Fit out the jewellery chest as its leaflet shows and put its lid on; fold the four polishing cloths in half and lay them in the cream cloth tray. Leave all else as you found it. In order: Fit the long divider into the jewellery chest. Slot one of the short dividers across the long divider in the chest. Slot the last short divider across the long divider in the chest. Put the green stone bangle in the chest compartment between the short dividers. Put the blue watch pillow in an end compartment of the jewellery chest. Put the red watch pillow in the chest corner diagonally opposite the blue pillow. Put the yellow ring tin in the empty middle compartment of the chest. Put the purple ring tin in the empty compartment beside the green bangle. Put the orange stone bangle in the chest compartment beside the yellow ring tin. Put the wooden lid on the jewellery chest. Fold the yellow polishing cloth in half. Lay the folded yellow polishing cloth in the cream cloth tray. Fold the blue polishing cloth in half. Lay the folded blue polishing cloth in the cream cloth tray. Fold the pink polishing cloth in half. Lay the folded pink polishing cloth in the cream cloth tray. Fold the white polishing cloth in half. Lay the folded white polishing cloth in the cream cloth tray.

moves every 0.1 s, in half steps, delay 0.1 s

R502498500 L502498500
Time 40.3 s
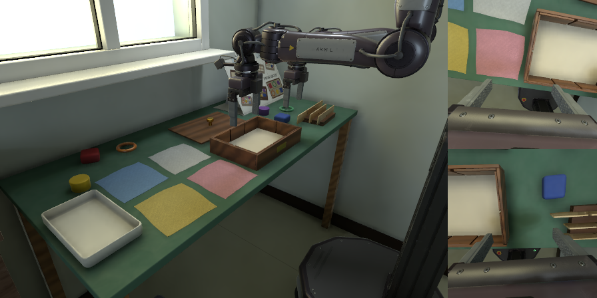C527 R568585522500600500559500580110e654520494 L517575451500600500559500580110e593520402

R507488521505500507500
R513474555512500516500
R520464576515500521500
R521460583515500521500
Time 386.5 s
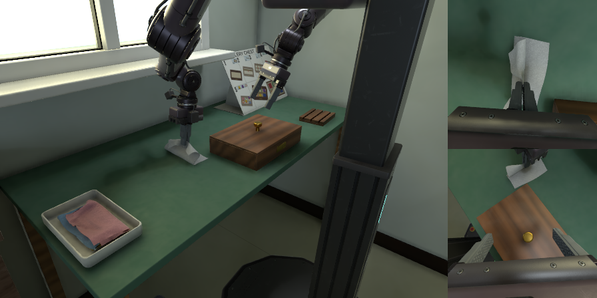C527 R531574487456588485468500595110e619471528 L468607474489599488570516570002e476512407

L511518508492500511500
L509518508490500509500
L507518505493500507500
L506518503493500507500
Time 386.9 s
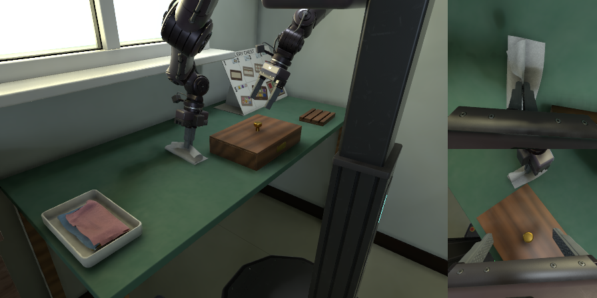C527 R531574487456588485468500595110e619471528 L470611476482597482568525569002e482510416

L504510499495500505500
hold
hold
hold
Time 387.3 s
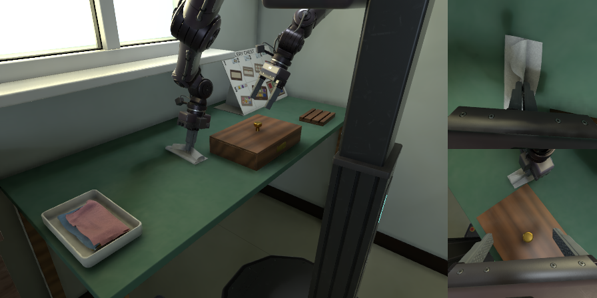C527 R531574487456588485468500595110e619472528 L470613476480596479567529568002e486508421

hold
hold
L501496496
hold
hold
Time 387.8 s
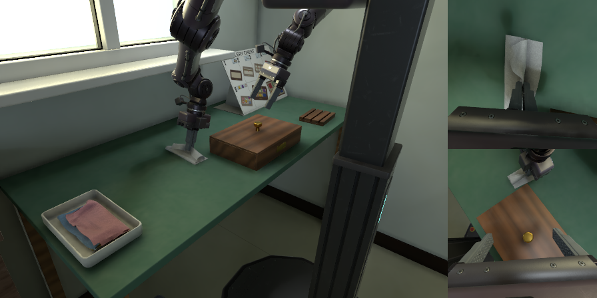C527 R531574487456588485468500595110e619471528 L470613476480596479567529568002e486508420

hold
L497488493504500499500
L492478489507500495500
L488476484505500493500
L489476482505500495500
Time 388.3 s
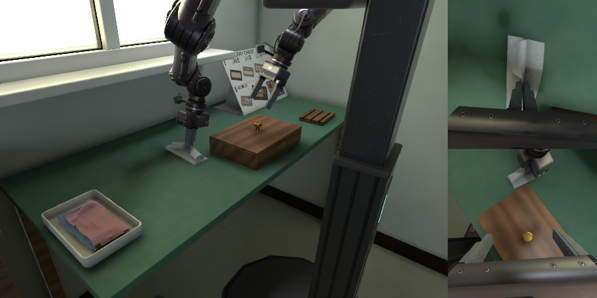C527 R531574487456588485468500595110e619471528 L469611476481596482568526569002e482510416

L488478484505500497500
L487482484503500496500
L485482481503500494500
L485484481505500497500
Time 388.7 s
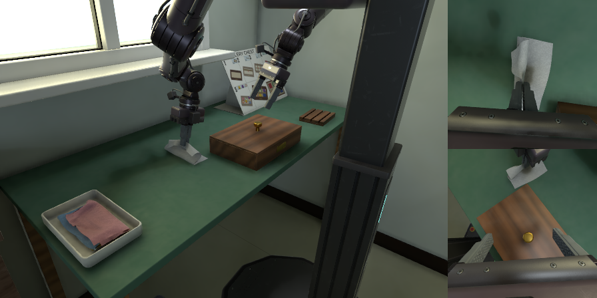C527 R531574487456588485468500595110e619471528 L466607472485598485569522569002e477511409

L490496486502500500500
L497510493497500504500
L504516501493500505500
L507514505493500505500
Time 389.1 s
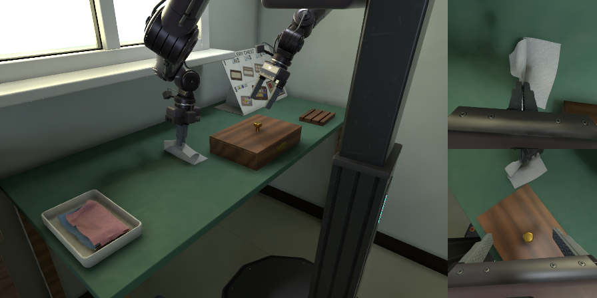C527 R531574487456588485468500595110e619471528 L464606470485598486569521570002e475512406

L507512505495500507500
L508512503495500507500
L508514503495500505500
L507514505495500505500
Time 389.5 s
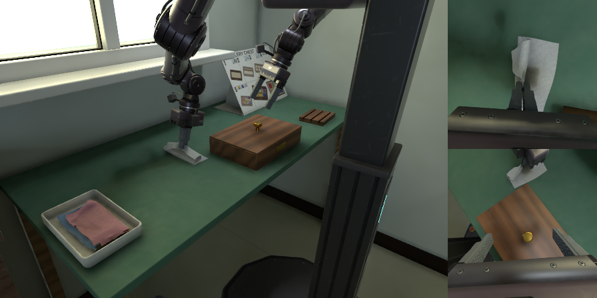C527 R531574487456588485468500595110e619471528 L466609471481596480568527568002e479511412

L507514505495500507500
L506512503495500507500
L504506501
hold
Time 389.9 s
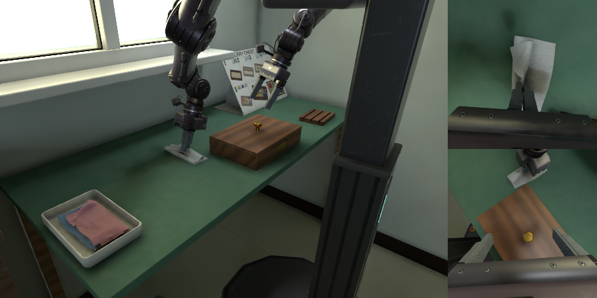C527 R531574487456588485468500595110e619471528 L467613473477594476566533567002e484509419

L501498496
hold
hold
L501498496500500500518
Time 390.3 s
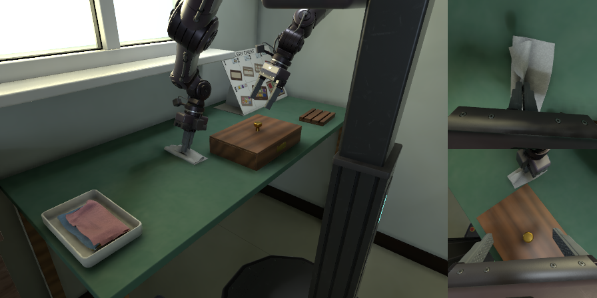C527 R531574487456588485468500595110e619472528 L467613473476594476566534567002e485509419

L502496498
L502494498
L502494498
L500494498
L502496498
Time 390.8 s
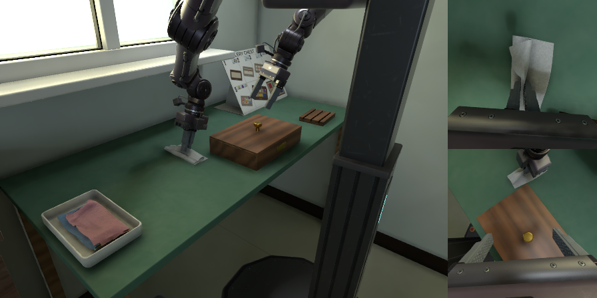C527 R531574487456588485468500595110e619471528 L467613473476594476566534567015e485509419

L504496501
L510492504502500498500
L513488508503500496500e501494508
L514486511505500495500e497494506
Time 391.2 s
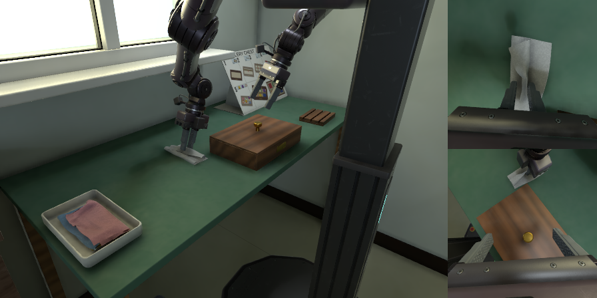C527 R531574487456588485468500595110e619471528 L468612474477594477566533567020e485509419

L516484513510500491500
L514480512512500490500
L513476508512500488500
L509470506512500486500
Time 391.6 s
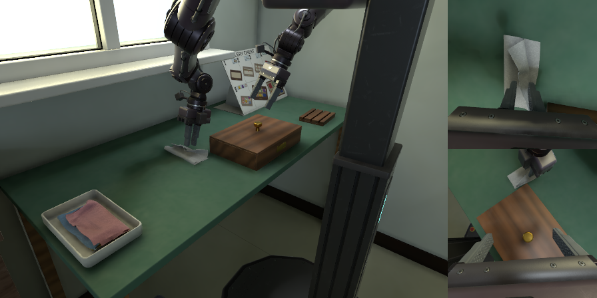C527 R531574487456588485468500595110e619472528 L471609478482597482568525569020e482509417

L504470501512500488500
L502480498507500493500
hold
hold
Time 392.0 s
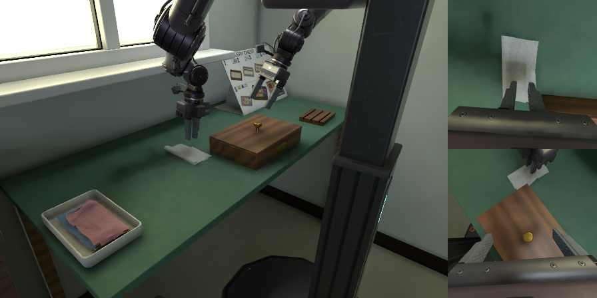C527 R531574487456588485468500595110e619472528 L473603479490599490570514570020e478511411

hold
hold
hold
hold
L498498498
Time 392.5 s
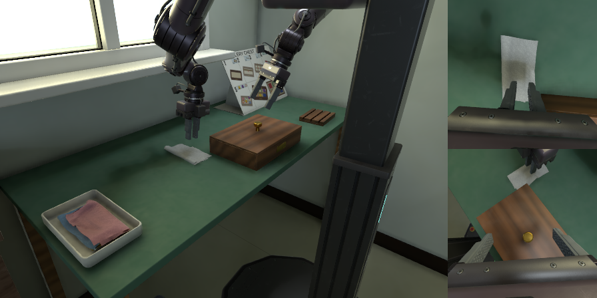C527 R531574487456588485468500595110e619471528 L473603479490599490570514570020e478511411

hold
hold
hold
L504496490502484498500
L506494487505468497503
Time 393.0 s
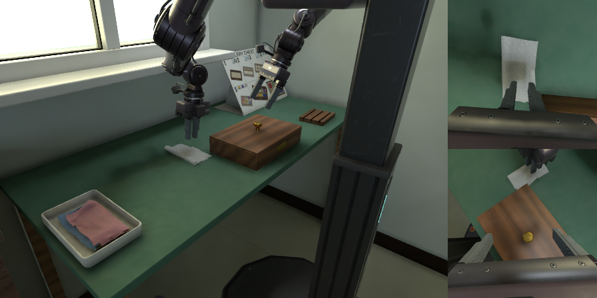C527 R531574487456588485468500595110e619471528 L472603479490599490570514570020e478511411

L507494485507462497500
L509492485504464499505
L509492485504464499500
L508494487505462497507e505512481
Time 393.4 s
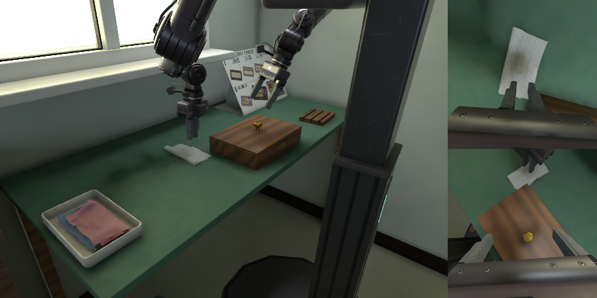C527 R531574487456588485468500595110e619471528 L474602476494599491549510586020e479515406

L509494485505462497500e505512481
L508494487504464499500
L508498487504464499500
L508500487504464499503
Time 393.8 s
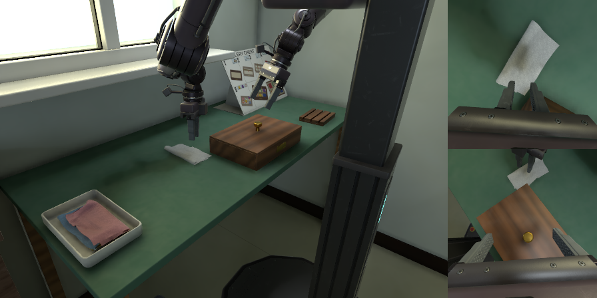C527 R531574487456588485468500595110e619472528 L476601474498600494523506597027e481518401

L510500487504464501500
L510502487504462501500
L508504489504462501500
L508504489502464500500
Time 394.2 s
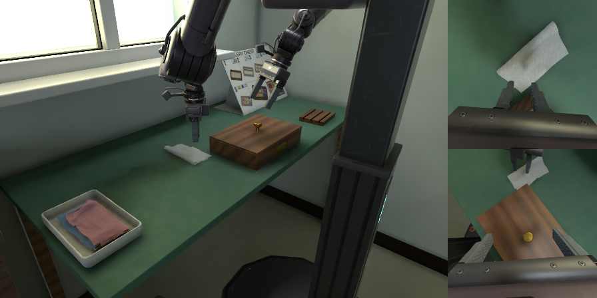C527 R531574487456588485468500595110e619471528 L478601472500600497495503600030e485522396

L508502489502464500500
L510504489504462503503e534518475
L508504487504462503500e543520471
L510504487502464500504e537516474
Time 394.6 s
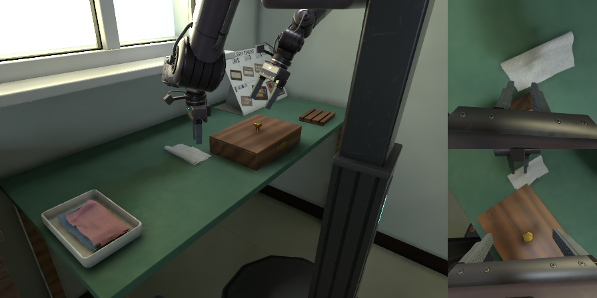C527 R531574487456588485468500595110e619471528 L479602470500600498467501594030e490525391

L508502489504464501500e530510477
L508504489504462501500e531510475
L508504487502462502500e528508478
L508504489502466502500e523506482
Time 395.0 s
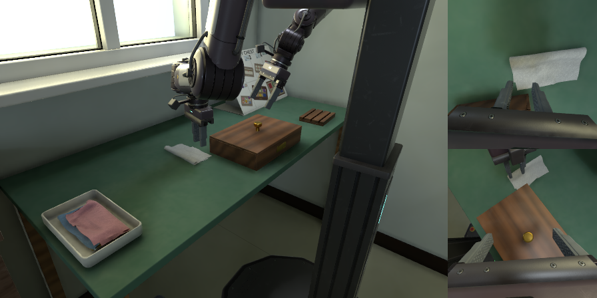C527 R531574487456588485468500595110e619471528 L481603468500600500441500581034e499528385

L505502493502480500500e514504488
L503500496502494500500
hold
hold
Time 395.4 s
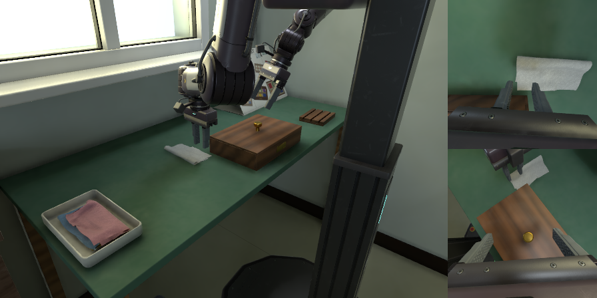C527 R531574487456588485468500595110e619472528 L482604466499600501429498570034e502529382

hold
hold
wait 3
L502518498500500500503
L503536496
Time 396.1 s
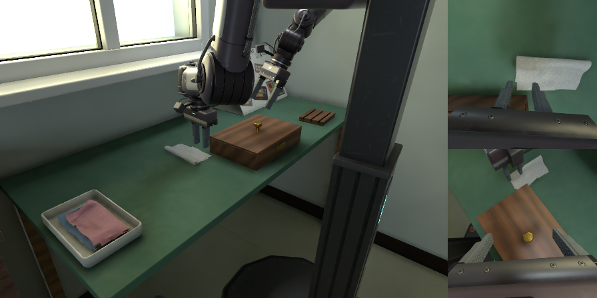C527 R531574487456588485468500595110e619472528 L482604467499600501429498570034e502529382

L501542496
L500538498
L500528498
L502520498
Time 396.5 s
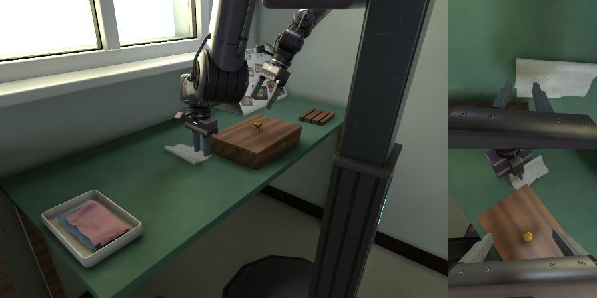C527 R531574487456588485468500595110e619472528 L482613466499600501429498570037e499528383

L502514498
L500510498
L500508498
L500504498
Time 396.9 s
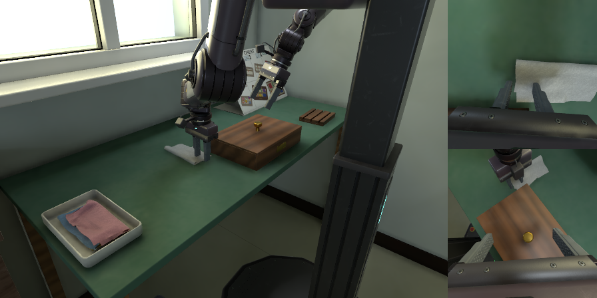C527 R531574487456588485468500595110e619472528 L482616467499600501429498570037e499528384

L499502496
L495502491
L492502489
L490502488
